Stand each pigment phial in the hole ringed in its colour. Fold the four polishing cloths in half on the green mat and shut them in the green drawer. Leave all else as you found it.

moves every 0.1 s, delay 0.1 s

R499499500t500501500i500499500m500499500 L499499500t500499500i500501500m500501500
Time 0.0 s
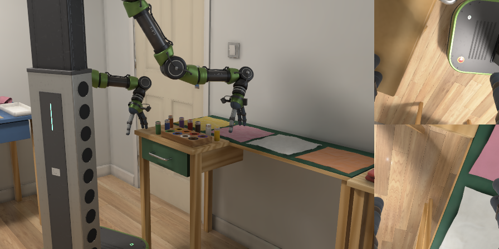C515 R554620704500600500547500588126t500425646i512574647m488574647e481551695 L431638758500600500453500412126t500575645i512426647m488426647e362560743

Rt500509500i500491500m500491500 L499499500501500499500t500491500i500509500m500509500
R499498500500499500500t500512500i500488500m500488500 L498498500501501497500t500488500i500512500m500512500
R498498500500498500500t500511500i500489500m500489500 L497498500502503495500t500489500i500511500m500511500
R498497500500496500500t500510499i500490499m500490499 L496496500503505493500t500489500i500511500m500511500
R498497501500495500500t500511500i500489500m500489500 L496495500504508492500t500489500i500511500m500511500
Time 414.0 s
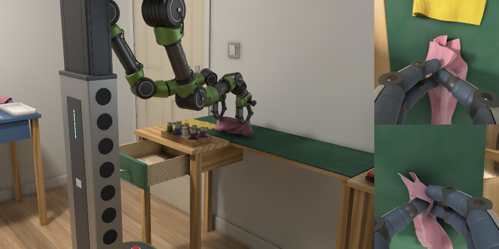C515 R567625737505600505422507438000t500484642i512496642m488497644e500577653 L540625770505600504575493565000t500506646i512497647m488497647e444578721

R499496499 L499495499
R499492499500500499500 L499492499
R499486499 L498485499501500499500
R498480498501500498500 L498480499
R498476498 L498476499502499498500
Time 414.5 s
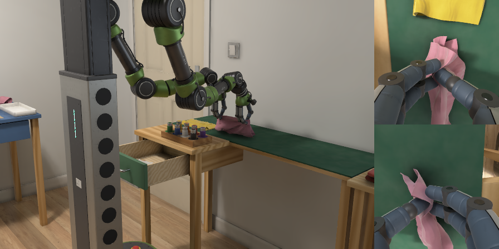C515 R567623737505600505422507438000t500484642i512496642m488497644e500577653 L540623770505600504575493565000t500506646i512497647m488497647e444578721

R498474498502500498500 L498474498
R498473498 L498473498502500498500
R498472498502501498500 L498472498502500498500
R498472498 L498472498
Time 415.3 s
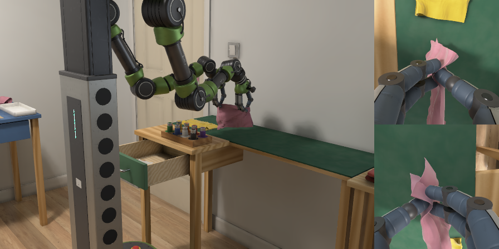C515 R567607736509599508422512439000t500484642i512496642m488497644e500578653 L539607769509599508575488565000t500506646i512497647m488497647e444578720

R498483499501500499500 L498484499501500499500
L499490499
hold
R499498499
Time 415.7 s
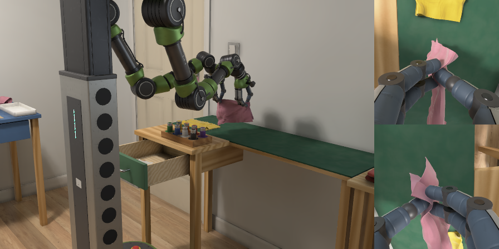C515 R566601736511599509422514439000t500484642i512496642m488497644e500577653 L538601769510599509574486565000t500506646i512497647m488497647e445578720

hold
hold
hold
hold
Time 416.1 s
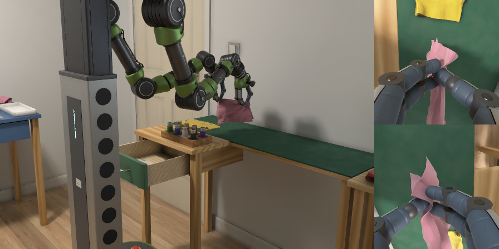C515 R566601736511599509422514439000t500484642i512496642m488497644e500577653 L539601769511599509574486565000t500506646i512497647m488497647e445577720

hold
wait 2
R499497499 L498497499
R498494498 L497494498
R496489497 L496489497
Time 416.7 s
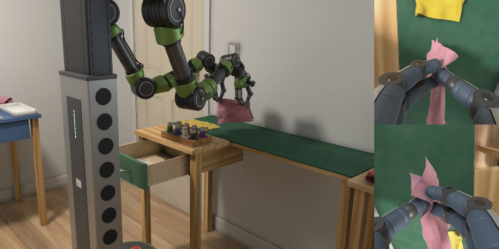C515 R566601736511599509422514439000t500484642i512496642m488497644e500577653 L539601769511599509574486565000t500506646i512497647m488497647e445577720

R494483496500500499500 L494483495
R491478493 L492478493
R488474491 L489473490501500499500
R484472488 L485472487
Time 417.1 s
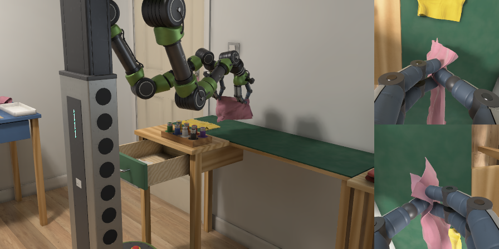C515 R565596735511599509422514439000t500484642i512496642m488497644e500577653 L537596768511599509574486565000t500506646i512497647m488497647e445578720

R481472485 L481473484
R477475482501500500500 L478476481
R475480480 L475480479
R473485478 L473485478
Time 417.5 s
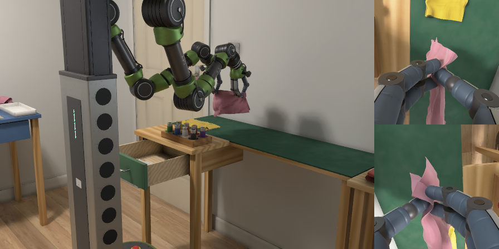C515 R560588730512599509422515439000t500484642i512496642m488497644e498578652 L532588764512599510574485565000t500506646i512497647m488497647e443579718

R472489477500500499500 L472489477
R471494476 L471494476501500500500
R470496476 L470497476
R470499476 L470498475
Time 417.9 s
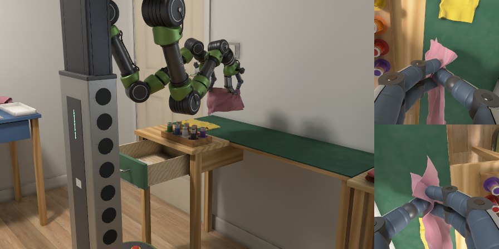C515 R551584724512599510422516439000t500484642i512496642m488497644e493581647 L524584757512599510574484565000t500506646i512497647m488497647e438581715

R470499476500500500500 L470499475500500499500
R470500475 L470499476
R470499475 L470500476
R470499475500500499500 L470500476
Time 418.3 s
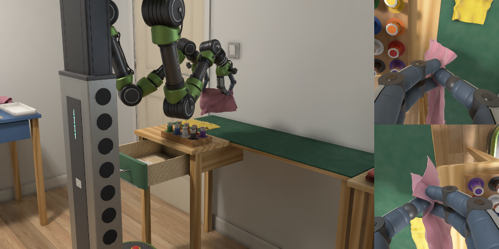C515 R542584716513599510422516439000t500484642i512496642m488497644e488584640 L515584749513599511574483565000t500506646i512497647m488497647e429584711

R471500475 L470500476
R471500476 L471499476501500500500
R473500477501500500500 L472499477
R475499480 L476499479
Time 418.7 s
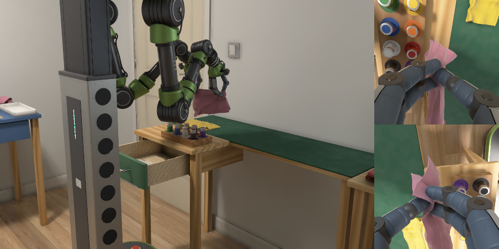C515 R533584708514599510422517439000t500484642i512496642m488497644e482586632 L506584742513599511574483565000t500506646i512497647m488497647e420586707

R479499483 L479500483500500500500
R484499487 L485500487
R489500491 L489500491
hold
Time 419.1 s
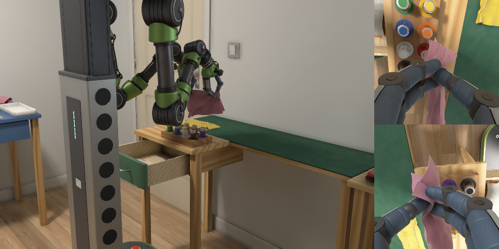C515 R526584703514598511423518439000t500484642i512496642m488497644e479587625 L499584736513598512574482565000t500506646i512497647m488497647e413587705

hold
R498500499
hold
hold
R499499499
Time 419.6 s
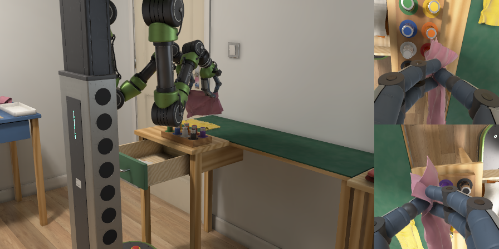C515 R525584702513598511422517439000t500484642i512496642m488497644e478587624 L497584735513598511574483565000t500506646i512497647m488497647e412587705

hold
B499503500
B494511500
B487523501
L495499501 B480536501
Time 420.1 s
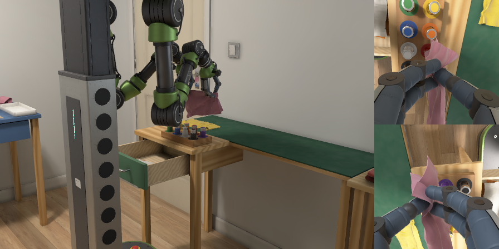C515 R524584702513599511422517439000t500484642i512496642m488497644e476587625 L497584735513598512574483565000t500506646i512497647m488497647e410587705

B475547502
B471553502
B470554502
B472551501
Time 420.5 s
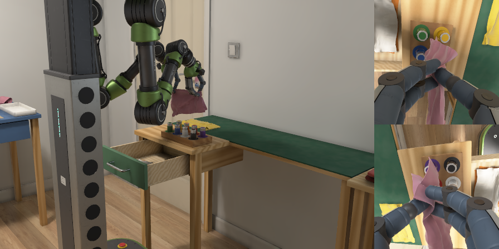C515 R503584710513598511423517439000t500484642i512496642m488497644e457587633 L476584743513598512574483565000t500506646i512497647m488497647e391587713

R503501498500500500500 B476545501
B481535501
B487524501
hold
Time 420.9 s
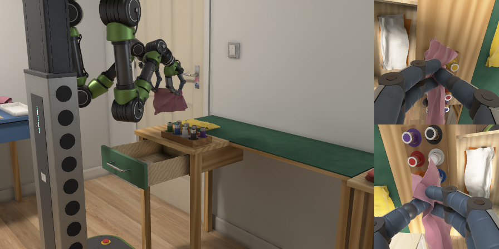C515 R482584719514598511423518439000t500484642i512496642m488497644e437587641 L455584752513598511573482566000t500506646i512497647m488497647e371587721

hold
hold
hold
hold
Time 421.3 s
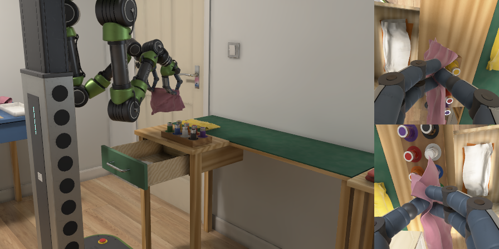C515 R481584720513598511423517438000t500484642i512496642m488497644e435587642 L453584753513598512574483565000t500506646i512497647m488497647e368587722

hold
hold
hold
hold
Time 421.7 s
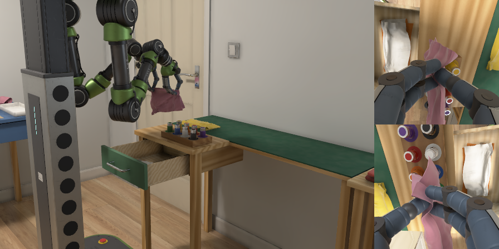C515 R480584720514598511423518438000t500484642i512496642m488497644e435587642 L453584753513598512573483566000t500506646i512497647m488497647e368587722

hold
hold
hold
hold
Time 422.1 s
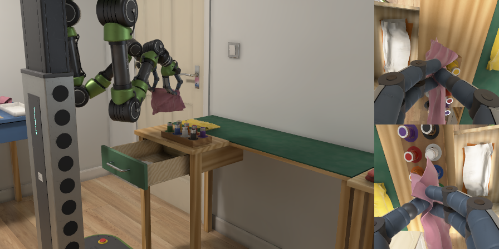C515 R481584720513598511423517438000t500484642i512496642m488497644e435587642 L453584753513598512574483566000t500506646i512497647m488497647e368587722

hold
hold
hold
hold
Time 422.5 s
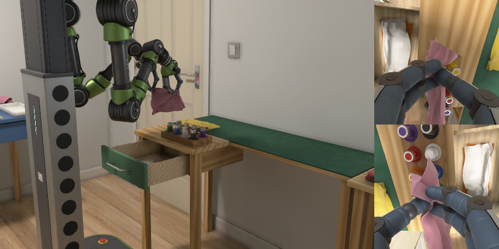C515 R481584720513598511423517438000t500484642i512496642m488497644e435587642 L453584753513598512573483566000t500506646i512497647m488497647e368587722

R496500497 L497501498
R493502495500501500500 L493502495500501500500
R487505490 L489505492
R482507486 L485507488
R479510484 L483511487
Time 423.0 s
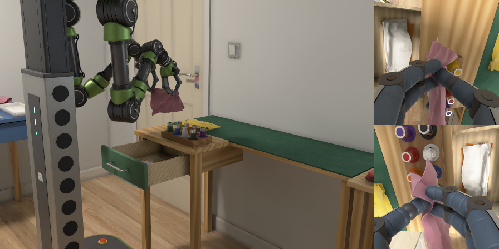C515 R479585719513598511423517439000t500484642i512496642m488497644e434588640 L451585752513598511574483565000t500506646i512497647m488497647e366588722

R477514482 L482514486
R476519481 L483519487500500499500
R476525481 L484525488
R477532482501500499500 L486532489
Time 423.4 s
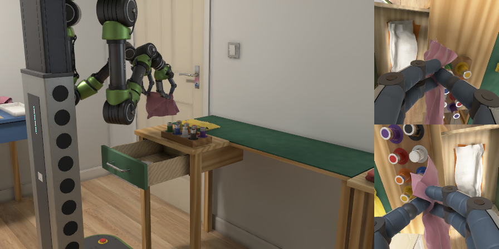C515 R472589714514598511423517439000t500484642i512496642m488497644e430587630 L446589748513598511574482565000t500506646i512497647m488497647e357588720

R479539484 L489539491501500499500
R484545488502500499500 L492545494501500498500
R490550492501500499500 L495550497
R494554495501500499500 L497554499
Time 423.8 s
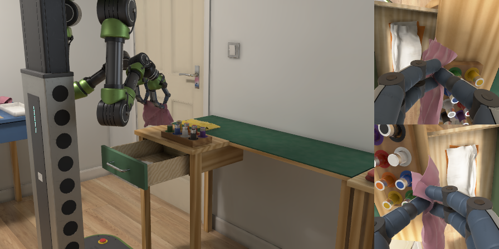C515 R466600709515598512423519439000t500484642i512496642m488497644e428585616 L443600745514598512574481565000t500506646i512497647m488497647e345586719

R496557497501500499500 L499557500501500499500
R497557498 L499557500
R498554498 L499554499501500499500
R499549498 L499548499
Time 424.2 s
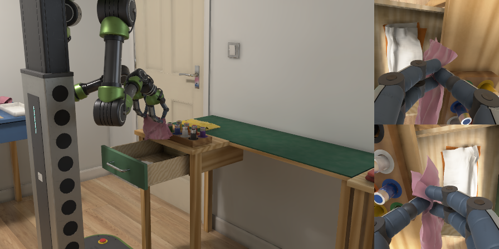C515 R464617708516598513423520440000t500484642i512496642m488497644e427583607 L442618745515598513574480565000t500506646i512497647m488497647e337584719

R499544499 L499544499
R499539499 L499539500
R499535500 L500535500
R500531500 L500531500
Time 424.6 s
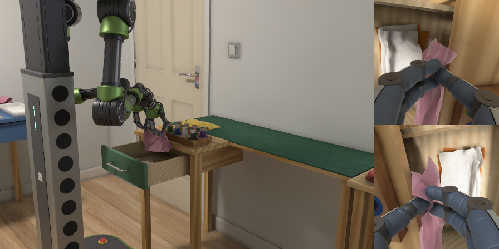C515 R464632708516598513423520440000t500484642i512496642m488497644e427582605 L442632745516598513573479565000t500506646i512497647m488497647e335584719

R500527500 L499527499
R500522499 L497522498
R499518499 L494518496
R499515499 L493515494
